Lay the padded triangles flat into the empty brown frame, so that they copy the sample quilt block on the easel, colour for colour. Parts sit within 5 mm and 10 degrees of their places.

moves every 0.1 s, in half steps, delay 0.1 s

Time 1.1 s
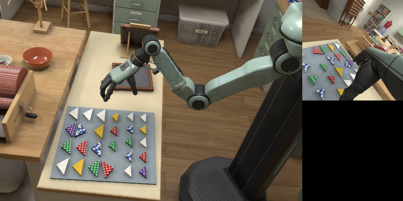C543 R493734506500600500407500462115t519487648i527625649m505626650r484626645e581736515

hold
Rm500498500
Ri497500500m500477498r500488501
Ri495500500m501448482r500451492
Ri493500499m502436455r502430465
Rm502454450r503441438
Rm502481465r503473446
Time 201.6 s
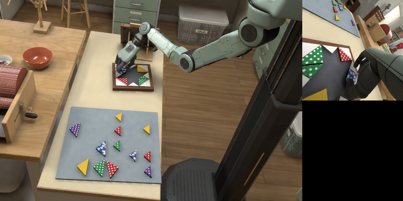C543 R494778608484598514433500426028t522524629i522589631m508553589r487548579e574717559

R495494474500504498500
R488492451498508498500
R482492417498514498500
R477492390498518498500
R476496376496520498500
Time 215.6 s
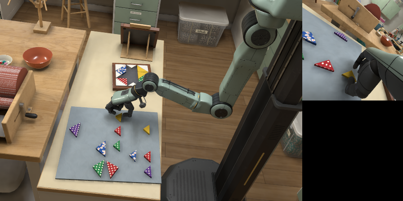C543 R493783521500600500401500516018t522531629i523582631m508552590r487548580e608740510

hold
R496510500500502500500
R492520499
R494520499
R498514498
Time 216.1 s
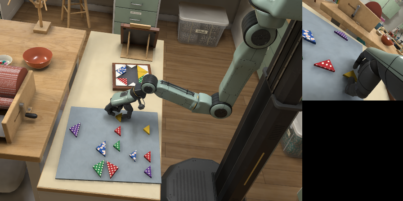C543 R492786521500600500401500517018t522531629i523582631m508552590r487548580e607740510

R500508500
hold
hold
Rt500502500i500498500
Rt500505500i500495500
R500500500
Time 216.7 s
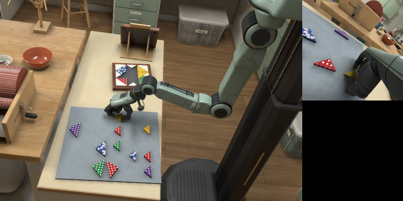C543 R492787521500600500401500517015t522533629i523580631m508552590r487548580e608740510

Ri501495500
Rt500498499i500499499
Rt500500499i500497499m500500497r500501497
Rm500499496r500500496
Rt500502499i500497499
Rm500500496r500500496
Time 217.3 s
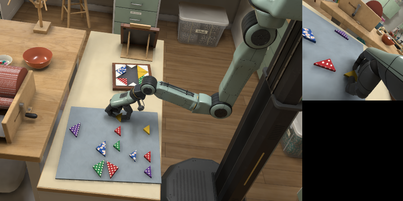C543 R492787521500600500401500517012t522533629i523578631m508552587r487548577e608740510

hold
Rm500501497
Rr500501499
R500494500
R500486500
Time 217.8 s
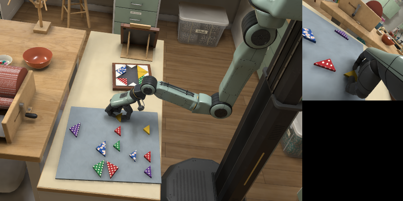C543 R492786521500600500401500517013t522534628i523578631m508553582r487549573e608740510

R500472500
R500460504
R502458518
R504466536
R510480565500498498500
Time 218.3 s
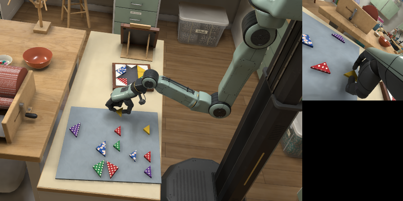C543 R493777525499600500401499517013t522534628i523578631m508553582r487550573e606740510

R515492591500494498500
R519500611500494498500
R520500622500494500500
R520498624500494500500
R520500624502494500500
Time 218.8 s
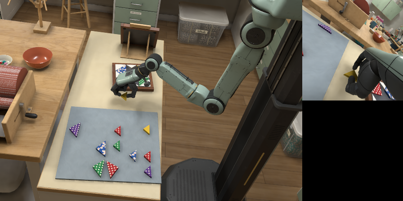C543 R498776555500600499401500511013t522534628i523578631m508553582r487550573e601739517

R520500624502496500500
R520500624502496500500i501496499m500500499r500500499
R520500624502494500500m500500498
R520500624502494498500r500501498
R520500624502494498500
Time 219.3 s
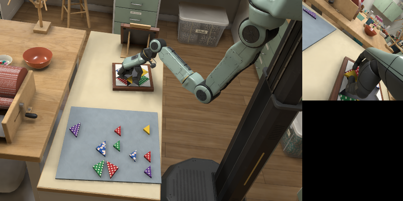C543 R503776590500600499400500505013t522534628i524578631m508553581r487550572e592735533

R520502621502494500500
R518508607502496500500
R514512589502498500500
R509514557502498500500
R506514532
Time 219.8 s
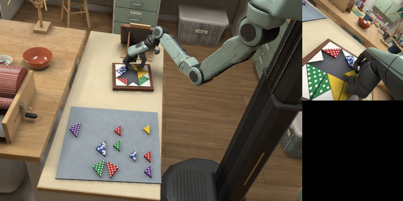C543 R508779617500600499400500501012t522534628i524578631m508553580r487551571e586727551

R501508512
R500504502i500497498
Rt500501500r500499501
Rm500500501
hold
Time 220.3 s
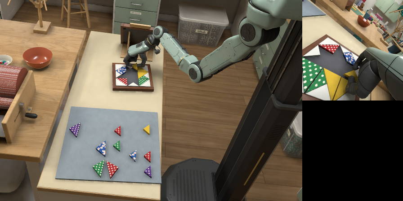C543 R508780619500600500400500501013t522533629i523577630m508553581r487550572e586726552

Rr500500501
hold
R500504498500498500500
R500508498
R498508500500498500500
R498508500
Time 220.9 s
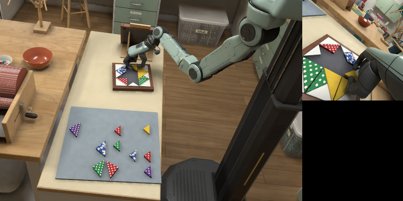C543 R508782619500600500400500500013t522533629i523577630m508553581r487550573e586726552

R500510500
R502510500
R502506500
R502502502
R502500504
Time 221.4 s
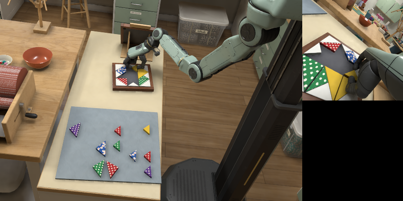C543 R508784619500600500400500499013t522533629i523577630m508553581r487550573e586726553

R502500504
hold
hold
hold
Ri500499500
Rt499500500i500499500
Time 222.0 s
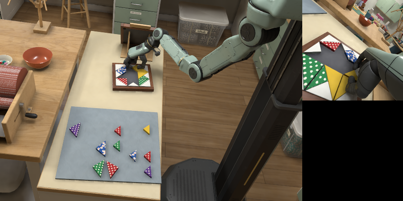C543 R508784619500600500400500499013t522533629i523577630m508553581r487550573e586726553

Rt500499500i500501500
hold
Rt501498500i500502500
Rt500497500i499504500m500500504r500499503
Rm500500506r500499505
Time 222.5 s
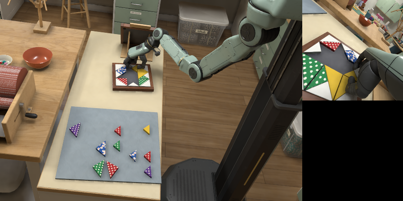C543 R508784619500600500400500499015t522532629i523579630m508553581r487550573e586726553

Rm500500506r500499505
Ri500501500m500500504r500500504
hold
hold
Rm500500501
